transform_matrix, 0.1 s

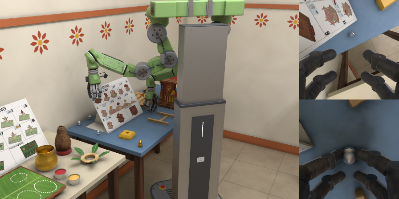R 445 127 22, 0 0 -100, 38 -93 0, 13, tips 19 -14 146, 18 15 146, -18 14 146, -18 -14 146. L 181 564 256, 0 0 -100, -97 -24 0, 37, tips 19 27 147, 18 -26 147, -18 -26 147, -18 26 147. Base. Camera -1645 737 895, 90 -26 -34, -28 -96 0
right matrix: 0.927 0.375 0.000 0.445 0.375 -0.927 -0.001 0.127 0.000 0.001 -1.000 0.022; gripper: 0.013; thumb: 0.019 -0.014 0.146; index: 0.018 0.015 0.146; middle: -0.018 0.014 0.146; ring: -0.018 -0.014 0.146
left matrix: 0.241 -0.970 0.000 0.181 -0.970 -0.241 0.000 0.564 0.000 0.000 -1.000 0.256; gripper: 0.037; thumb: 0.019 0.027 0.147; index: 0.018 -0.026 0.147; middle: -0.018 -0.026 0.147; ring: -0.018 0.026 0.147
base: 0.000 0.000 0.000

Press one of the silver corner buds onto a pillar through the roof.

right matrix: 0.927 0.375 0.000 0.445 0.375 -0.927 -0.001 0.127 -0.001 0.001 -1.000 0.027; gripper: 0.000; thumb: 0.019 -0.008 0.144; index: 0.018 0.004 0.143; middle: -0.018 0.006 0.143; ring: -0.018 -0.006 0.143
left matrix: 0.241 -0.970 0.000 0.181 -0.970 -0.241 0.002 0.564 -0.002 -0.001 -1.000 0.256; thumb: 0.019 0.026 0.147; index: 0.018 -0.027 0.147; ring: -0.018 0.025 0.147
